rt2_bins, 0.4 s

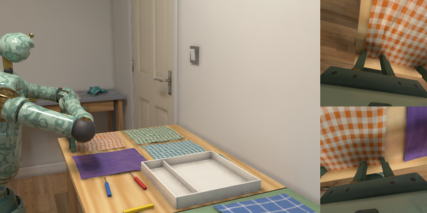R 384 -97 13, 0 0 -100, 1 -100 0, 39. L 392 80 13, -1 0 -100, 1 -100 0, 39. Base. Camera 199 -1601 521, 37 90 -21, 92 -38 -1

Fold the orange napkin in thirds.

0 128 129 128 128 128 128 181 128 127 128 128 128 128 181 128 128 128
